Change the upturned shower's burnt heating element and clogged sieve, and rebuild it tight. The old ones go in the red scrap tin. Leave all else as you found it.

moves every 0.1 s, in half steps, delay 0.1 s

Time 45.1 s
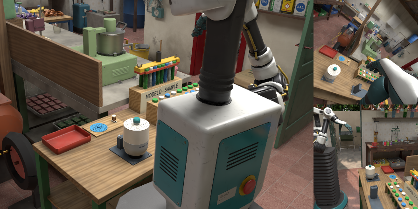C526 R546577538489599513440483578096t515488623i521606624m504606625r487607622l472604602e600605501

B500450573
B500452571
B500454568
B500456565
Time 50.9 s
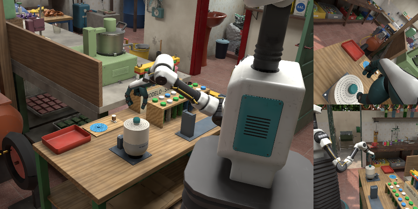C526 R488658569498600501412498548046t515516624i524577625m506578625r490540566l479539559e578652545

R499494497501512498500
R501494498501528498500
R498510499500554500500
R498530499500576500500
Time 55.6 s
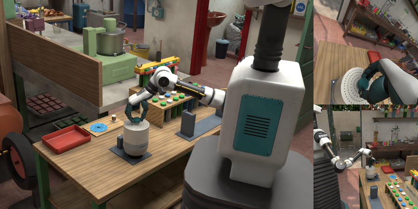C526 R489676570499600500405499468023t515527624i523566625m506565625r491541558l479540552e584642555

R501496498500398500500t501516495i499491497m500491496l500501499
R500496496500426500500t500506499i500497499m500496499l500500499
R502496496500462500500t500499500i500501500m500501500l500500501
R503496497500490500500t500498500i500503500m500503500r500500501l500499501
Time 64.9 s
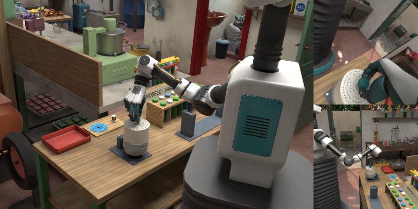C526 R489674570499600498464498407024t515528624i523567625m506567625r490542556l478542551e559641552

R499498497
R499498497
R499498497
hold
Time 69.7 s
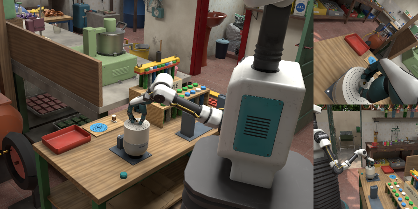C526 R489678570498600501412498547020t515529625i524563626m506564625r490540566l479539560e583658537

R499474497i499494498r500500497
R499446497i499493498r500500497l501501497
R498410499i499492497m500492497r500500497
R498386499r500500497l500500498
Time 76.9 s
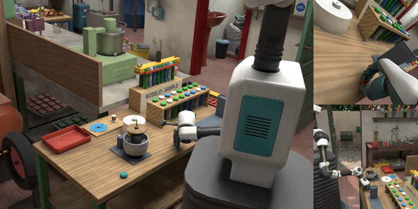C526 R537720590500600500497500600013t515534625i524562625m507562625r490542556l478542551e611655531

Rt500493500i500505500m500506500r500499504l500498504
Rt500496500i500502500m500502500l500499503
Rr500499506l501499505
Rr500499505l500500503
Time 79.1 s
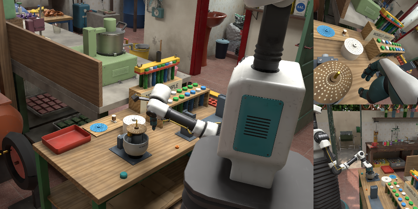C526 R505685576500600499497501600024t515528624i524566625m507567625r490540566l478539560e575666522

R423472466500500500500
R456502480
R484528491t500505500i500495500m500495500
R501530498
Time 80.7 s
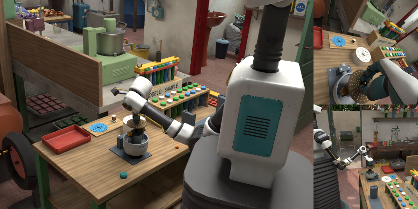C526 R488675570500600499497501600009t516535624i524556625m506560626r490540562l479539556e553664513

R445468492498464499500r500500497l500500498
R414502488498444499500
R403530488500434500500r500501498l500501498
R418552490502442501500t500510497m500493497
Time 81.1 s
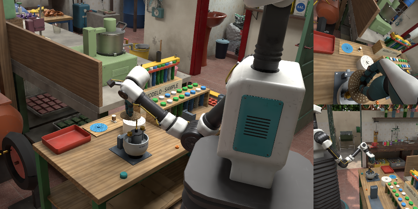C526 R479668569501600498475502597009t516535624i524556625m506560626r491540559l479540553e545661514

R445552492501458503500t500511497i499496499
R474532494499478502500t500513496m500492496r499501499l500501499
hold
Rt499510497i499497499m500493497l500501499
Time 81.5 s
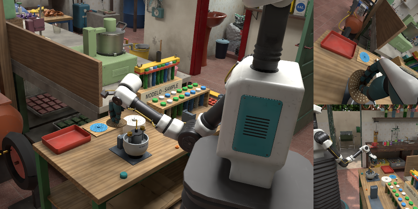C526 R466677568501600498448502585008t516535624i524556625m506560626r490541557l479541552e544660513

Rr500501499
hold
Rr500502499
R503496497
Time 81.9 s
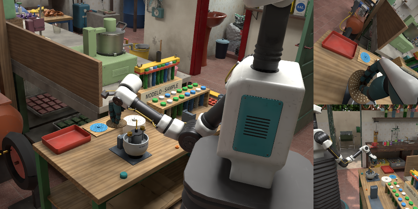C526 R466677567501600498447502585008t515535624i523556625m506560625r490542556l478542551e544660513

hold
hold
hold
hold
B505497507
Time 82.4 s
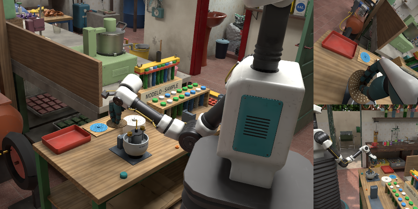C526 R467677567501600498447502585008t515535624i523556625m506560625r490543556l478542551e544660513

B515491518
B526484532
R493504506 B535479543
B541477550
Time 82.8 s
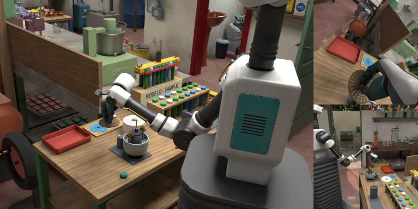C526 R451677566501600498441502581008t515535624i523556625m506560625r490543556l478542551e532660519

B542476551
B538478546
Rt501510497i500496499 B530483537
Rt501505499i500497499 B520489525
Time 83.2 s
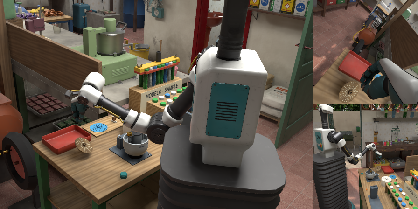C526 R425678564502600498432503573000t515543622i523554624m506554623r490543556l478542551e515660524

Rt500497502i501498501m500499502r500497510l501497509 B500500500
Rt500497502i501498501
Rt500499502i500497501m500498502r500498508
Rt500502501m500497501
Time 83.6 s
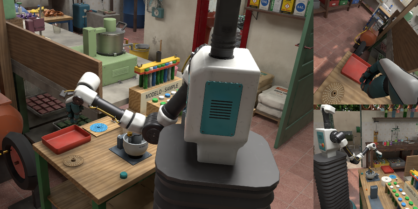C526 R424677562501600499431502572000t515541624i524552626m506553625r490540565l479539559e511661525

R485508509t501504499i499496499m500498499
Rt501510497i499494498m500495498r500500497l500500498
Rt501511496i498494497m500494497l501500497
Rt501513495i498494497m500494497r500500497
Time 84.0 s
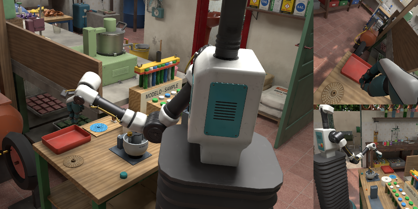C526 R422678564502600498431503572000t515543624i524550626m506551625r490540564l479539558e510660526

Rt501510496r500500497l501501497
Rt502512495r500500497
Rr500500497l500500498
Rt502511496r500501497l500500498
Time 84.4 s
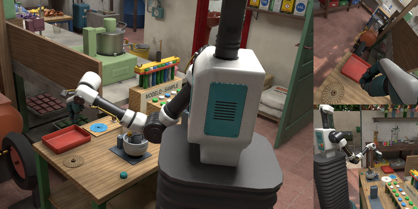C526 R423677563501600498431502572000t515544624i524550625m507550625r490540561l479540555e510660526

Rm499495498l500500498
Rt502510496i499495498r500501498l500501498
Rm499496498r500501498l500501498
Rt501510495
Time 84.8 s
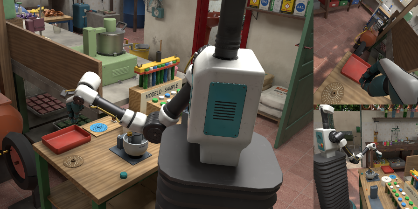C526 R423677563501600498431502572000t515544623i524550625m506550625r490541557l479540552e510660526

R501514492500496500500t501506497i499498499m499498499r499500500l501500500
R500542485500492500500t500495499i500506500m500507500r500498503l500500502
R500576474500484500500t500485501i501514501m500515501r500499505l500499504
R499600467500474500500t500482501i502517501m500516501
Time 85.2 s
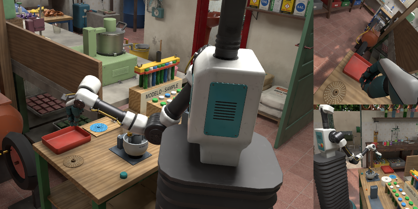C526 R423683561502600498428502570000t515542622i524553625m505554625r490540559l478540553e512661525

R500616463500468500500t500487501i500511500r500500503l501498503
R500622463501466503500m501504500r500500502l501499503
R499606467501472503500r500500502
R499584471499480502500i499500500r500500502
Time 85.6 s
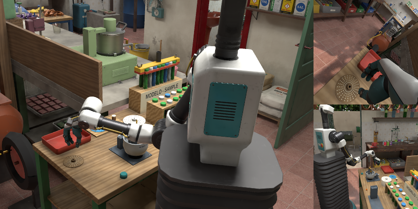C526 R422705555502600499416502553025t515527624i525567625m506567626r490540563l479538557e518665521

R499552482499488502500r500500502l500500501
Rt500501501i499499500m500499500r500500502l500500501
R502502496
Rl500501501
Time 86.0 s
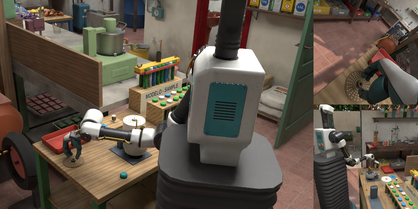C526 R422715552501600499412502547025t515527624i524566625m506567626r490540565l479538559e520666520

hold
R501500498
R501514498
R501528498t500506500i500495500m500494500
R501524498
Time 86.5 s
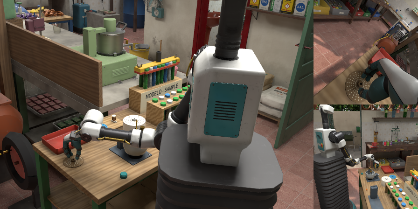C526 R422716552501600499412502547024t515527625i523566625m506566626r490540566l479539560e520666520

R501510498t500505500i500495500m500494500
Rt500505500i500495500m500494500
Rt500501500i500495500m500494500
Ri500494500m500499500
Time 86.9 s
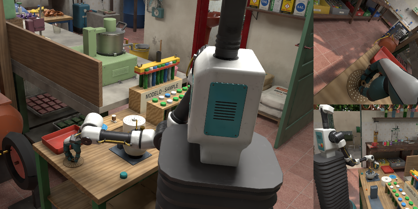C526 R422719552501600499412501547012t515532625i524560626m506559626r490540566l479539560e520666520

R502502496t500507498i500499499m500498499
Rt501514496i499498498m500497498r500500498l500500498
Rt501518494i499496498m500494497r500500497l501500497
R503486499t501516495
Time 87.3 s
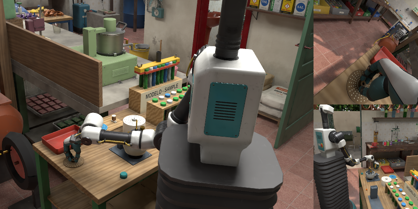C526 R422719552501600499412501547011t516533625i524559625m506558625r490540565l478539559e520666519

R502462501i499494498r500500497l501501497
R494440524t501513496m499493497r500500497
R489430554
R480440589r500500497l500500498
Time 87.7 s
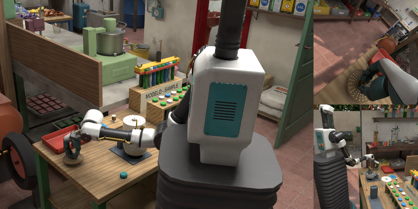C526 R422714553501600499412502547009t515534624i524559625m506559626r490540561l479540555e520666521

R477460614
R474482626
R475496628t501509497i499495498m500496498r500501498l500501498
R475502617t501510497m500495498
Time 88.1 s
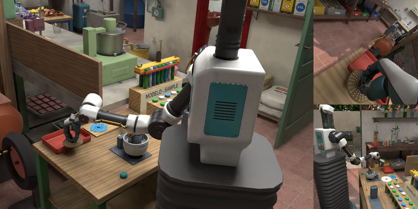C526 R416706577502600499412502547009t515534624i524559625m506558625r491540559l479540553e511657539

R479504602t501512496i498494498
R488502566t502513496i498493498m500494497r499501499l500501499
R496500531
Rr499501499
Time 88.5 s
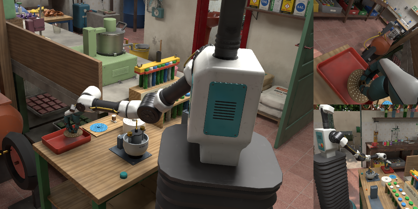C526 R413708594502600498412502547009t515534624i524559625m506558625r490541557l479541552e504649545

Rr500501499
hold
hold
R501500498
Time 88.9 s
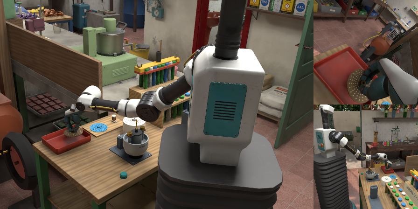C526 R413708595501600499412502547009t515534624i524559625m506558625r490542556l478542551e503648545

R503516499
R505534498
R506544496
R503542497t501510497i499495498m500495498r500501500
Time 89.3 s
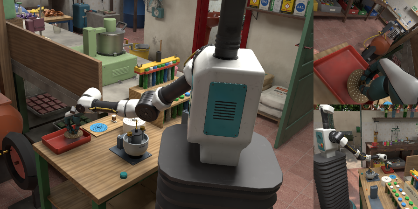C526 R413713595501600499412502547009t515534624i524559625m506558625r490542556l478542551e501647544

R502528496t500503499i500498499m500498499r500501500
R502512496t500499500i500501500m500501500r500499500
Rt500497500i500503500m500503500r500499500
Rt500495500i500505500m500505500
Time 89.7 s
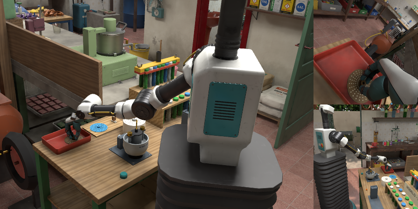C526 R413718595501600499412502547012t515533624i524560625m506559625r490542556l478542551e499645544

Rt500494500i500507500m500508500r500499504l501498502
Rt500496500i500507500l500499503
Ri500503500m500503500r500499507l500498506
R503480497500504500500t500498500i500504500m500503500l500499504
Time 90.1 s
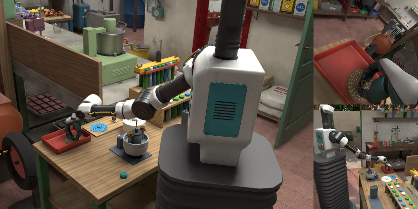C526 R413718595501600499412502547025t515527624i524567625m506566625r490541560l478541554e499645544

R508448497500510500500r500500504
R519422495501520498500i500501500l500500502
R539412490501532498500r500500502
R554416485500540500500
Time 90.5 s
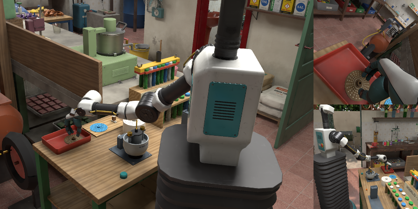C526 R414711595501600499415502553028t515526624i524570625m506569625r490541564l478540557e504650544

R563420485500542500500l501500501
R570424483500538500500
R558444485500528500500
R534470490500514500500
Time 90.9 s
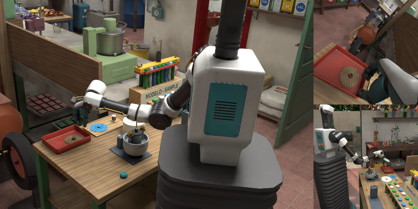C526 R425696592501600499432501573028t515525624i524569625m506569625r490540566l479539559e516657545

hold
hold
hold
hold
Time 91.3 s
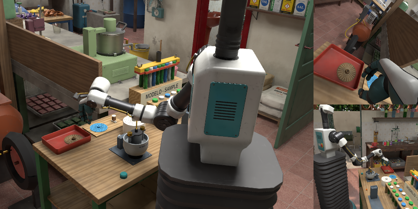C526 R430692591501600499437501577028t515525624i524569625m506569625r490540566l479539559e520658546

B499501499
B491505490
B478512474
B464520459
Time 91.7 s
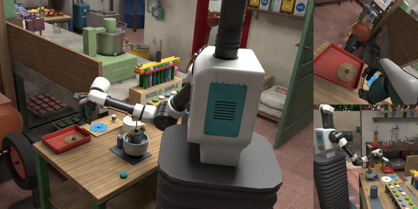C526 R432693592501600498438502578028t515525624i524569625m506569625r490540566l479539559e526658544

B456525450
B455525450
B463521458
B476513473
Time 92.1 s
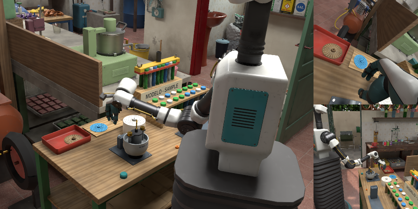C526 R465691594500600499447501585028t515525624i524569625m506569625r490540566l479539559e548659537

hold
hold
hold
hold
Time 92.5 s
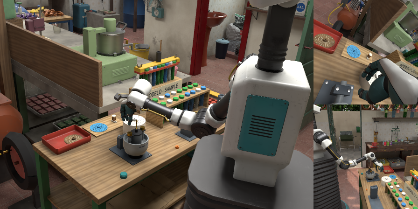C526 R475692595500600498452502588028t515525624i524569625m506569625r490540566l479539559e555658534

hold
hold
hold
hold
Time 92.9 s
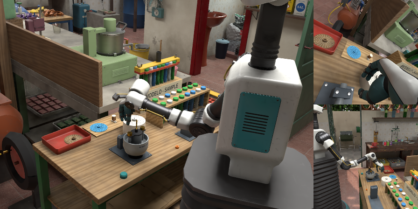C526 R475692595500600499452501587028t515525624i524569625m506569625r490540566l479539559e556658534

hold
hold
hold
R508466490500506500500
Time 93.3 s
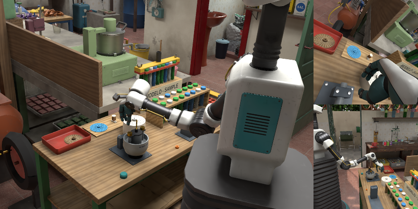C526 R475692595501600498452502587028t515525624i524569625m506569625r490540566l479539559e555658534

R518434482502516501500t500501500i500501500
R540410460504536502500i500499500m500499500
R565416438504552502500
R582438422503558499500
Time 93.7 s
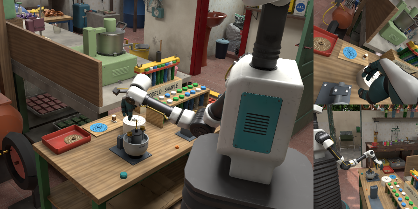C526 R480681591499600500466500594027t515526624i524569625m506568625r490540566l479539559e557660532

R582468422503554499500t500499500
R565510438501542498500
R539540462501528498500
R518538484501514498500
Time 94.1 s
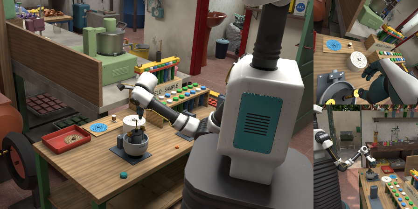C526 R493676578499600502496498600027t515526624i524568625m506568625r490540566l479539559e560664524

hold
R502500496500502500500
hold
R500496496
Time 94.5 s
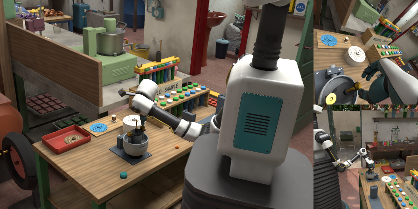C526 R495681577500600502502498600027t515525624i524568625m506568625r490540566l479539559e562666521

R499504497
R499518497
R501532498
R502534496
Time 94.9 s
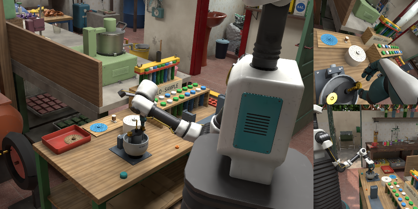C526 R495682577500600502502498600027t515525624i524568625m506568625r490540566l479539559e562666520

R501526498t500505500i500496500m500495500
R501514498
R501504498500498500500t500505500i500496500m500495500
R499498497500494500500t500499500i500496500m500495500
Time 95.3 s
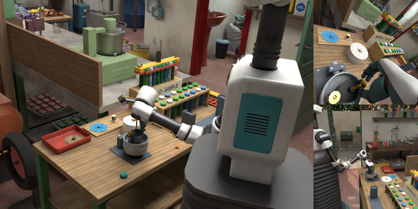C526 R495688577500600502502498600021t515529624i524565625m506564625r490540566l479539559e564667519

R499496497500492500500t500499500i500496500m500495500
R501496498500492500500i500496500m500495500
R501498498500484500500m500501500
R502498496500468500500t501510498i499496499m500496498r500500499
